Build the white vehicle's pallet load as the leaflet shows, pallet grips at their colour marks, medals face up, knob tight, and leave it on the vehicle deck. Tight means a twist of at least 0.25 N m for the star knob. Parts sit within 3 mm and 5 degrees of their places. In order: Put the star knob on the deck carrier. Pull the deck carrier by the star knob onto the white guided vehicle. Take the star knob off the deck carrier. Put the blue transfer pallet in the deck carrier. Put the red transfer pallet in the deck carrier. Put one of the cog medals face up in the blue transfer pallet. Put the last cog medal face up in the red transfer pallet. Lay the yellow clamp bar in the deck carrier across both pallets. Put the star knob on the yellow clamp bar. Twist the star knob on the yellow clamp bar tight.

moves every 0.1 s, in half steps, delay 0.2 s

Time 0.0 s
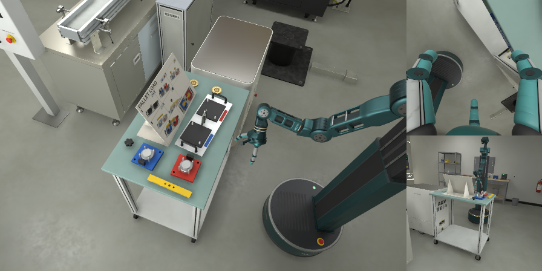C556 R571802428492599508502492600148t500416653i573542653m427542653e638745418

hold
R500492504499504502500t500506500i495497500m505497500
R499478513499512506500t500512500i490494500m510494500
R498462527497522512500i490494500m510494500
R499450537498530515500t500509500i491495500m509495500
R498440543497534517500t500506500i491495500m509495500
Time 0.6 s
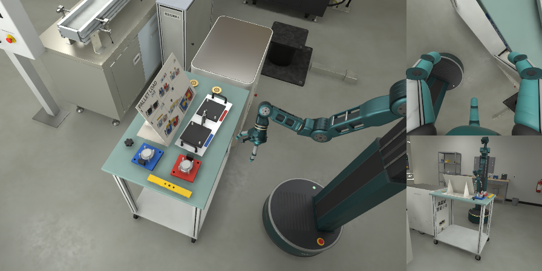C556 R571799429490599508507493599135t500424653i565538653m435538653e639745418

R498436546495536516500t500505500i491495500m509495500
R496434546495538516500t500505500i491495500m509495500
R496436546495538516500t500507500i491495500m509495500
R496434546495538513500t500508500i491495500m510495500
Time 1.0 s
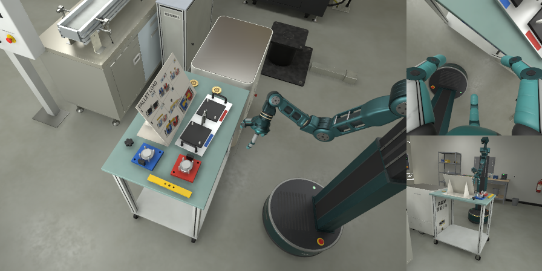C556 R571789437481598509529497596115t500432653i556532653m444532653e644747420

R497432547494538510500t500508500i490494500m510494500
R495430548494540510500t500508500i490494500m510494500
R495432548494540510500t500508500i490494500m510494500
R495432548495540509500t500508500i490494500m510494500
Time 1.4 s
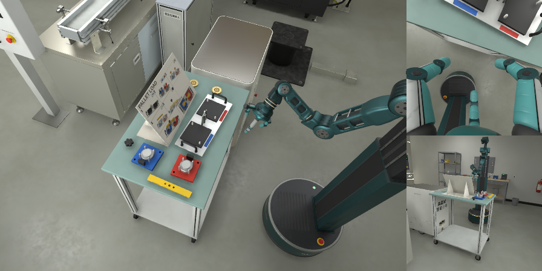C556 R570773448474596511556505583090t500442653i544526653m456525653e645747423

R496432546493538508500t500508500i495497500m505497500
R495430548493538508500t500511500i495497500m505497500
R495432548491540507500t500512500
R495432548491540507500t500501499i497498499m503498499
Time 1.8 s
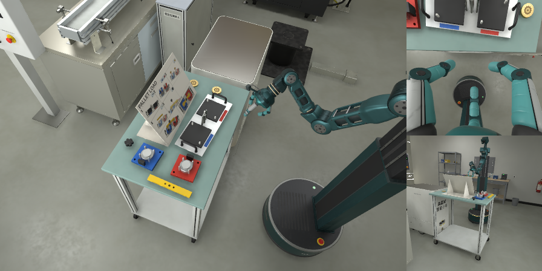C556 R569759458472595514576513563069t500452653i535520653m465520653e643744428

R496430546491540507500t500507498i488493496m512493496
R496430546494540506500t500504500i499499500m501500500
R496432546494540506500t500507499i494497498m506497498
R496432546491538507500t500513497i489494496m511494496
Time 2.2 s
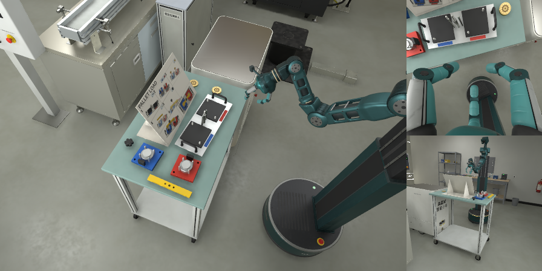C556 R568745467472595516590520539052t500460652i528516651m473516651e639740434

R496432546490538508500t500500501i504502501m496502501
R496432546493538508500t500497501
R497436545493538508500
R496446537494532506500
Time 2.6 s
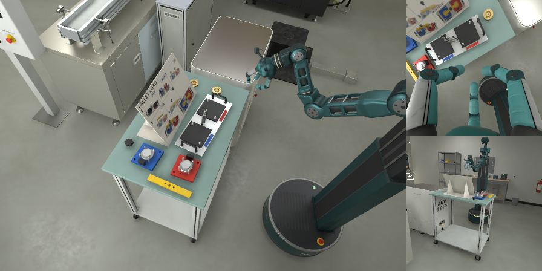C556 R567731477472594518596526511042t500468651i524514650m476514650e634733441

R498460527495524504500
R498476515498514503500
hold
hold
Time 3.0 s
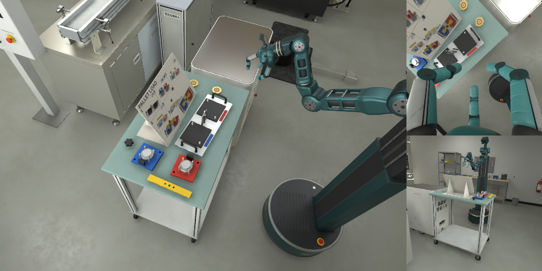C556 R567722484472594520595530492056t500463652i531518652m469518652e629726445

hold
B500500501
B500500509
B500500524
R499500497 B500500542
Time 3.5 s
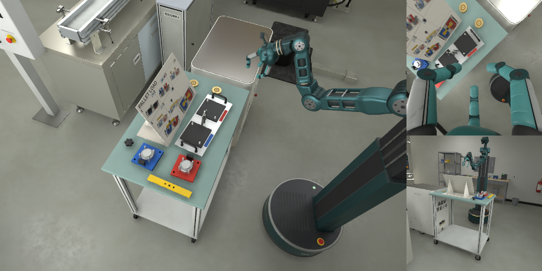C556 R567721485472594520595531489056t500463652i531518652m469518652e629725446

B500500556
R499500495 B500500566
R499500495 B500500572
B500500575
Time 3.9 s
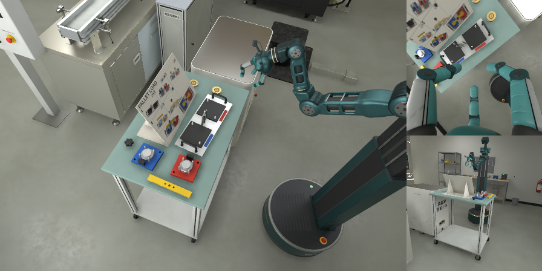C556 R557721467469594517595531501056t500463652i531518652m469518652e625725438

B500500573
B500500567
B500500557
B500500543
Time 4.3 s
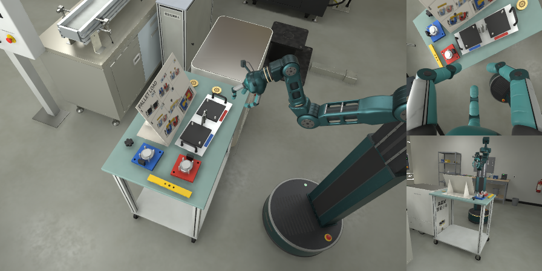C556 R547721440467594511593531519056t500463652i531518652m469518652e618725422

R501500503 B500500527
B501500512
R500500507 B505500505
B512500507
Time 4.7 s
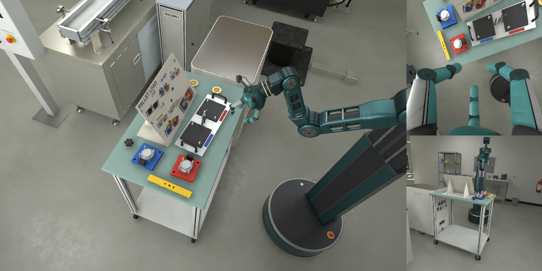C556 R543721419466594507590531531056t500463652i531518652m469518652e616725411

B521500514
B530501520
R492504490 B538501526
B546501531
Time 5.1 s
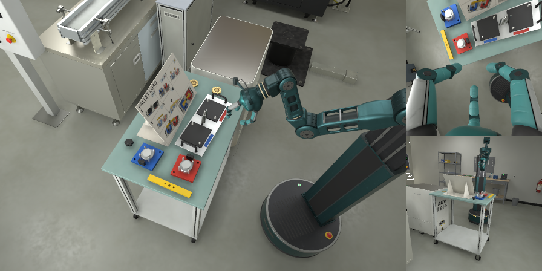C556 R538720414465594505589531533056t500463652i531518652m469518652e612725408

B552502535
B558502540
B564502543
B568503545
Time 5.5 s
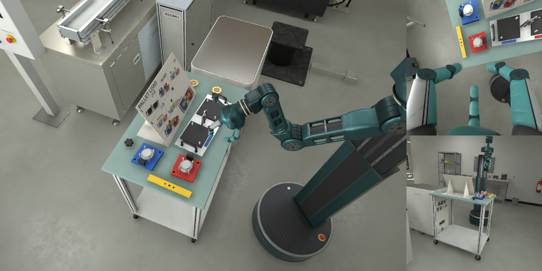C556 R522721394465594503586531540056t500463652i531518652m469518652e595725393

B572503550
B574504551
B576504551
B575504551
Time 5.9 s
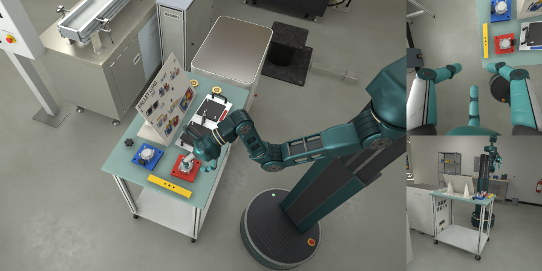C556 R496721356465594498579531553056t500463652i531518652m469518652e572725369

B574503548
B573503548
B570503547
B566503546
